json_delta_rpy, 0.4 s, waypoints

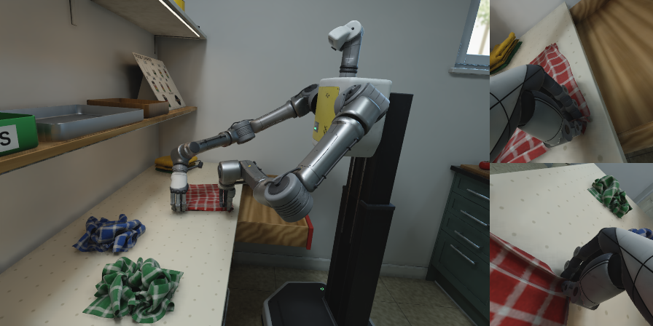R 676 -8 815, 0 -1 -100, -3 100 -1, 0, tips 18 46 131, 26 61 134, 6 64 134, -12 61 132. L 480 -25 817, 0 -4 -100, -7 100 -4, 1, tips 17 -43 133, 24 -58 134, 7 -61 134, -11 -58 131. Base. Camera 514 1059 1313, -8 -96 -26, -100 7 7

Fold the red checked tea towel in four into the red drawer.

{"right": {"position": {"x": 0.6, "y": -5.6, "z": -5.1}, "rotation": {"roll": 0.0, "pitch": 0.1, "yaw": -0.1}, "thumb": {"thumb_x": 1.0, "thumb_y": 15.1, "thumb_z": -7.0}, "index": {"index_x": -2.7, "index_y": -10.2, "index_z": -3.7}, "middle": {"middle_x": -0.8, "middle_y": -6.9, "middle_z": -1.9}, "ring": {"ring_x": 0.0, "ring_y": -1.9, "ring_z": 0.0}}, "left": {"position": {"x": 0.5, "y": -3.2, "z": -3.9}, "rotation": {"roll": 0.2, "pitch": 0.0, "yaw": 0.0}, "grip": 0.00, "thumb": {"thumb_x": 1.1, "thumb_y": -12.5, "thumb_z": -3.8}, "index": {"index_x": -1.2, "index_y": 6.1, "index_z": -1.8}, "middle": {"middle_x": -0.5, "middle_y": 4.1, "middle_z": -0.6}, "ring": {"ring_x": 0.0, "ring_y": 0.9, "ring_z": -0.1}}, "base": {"forward": 0.2, "left": 0.0, "turn_left": 0.0}}
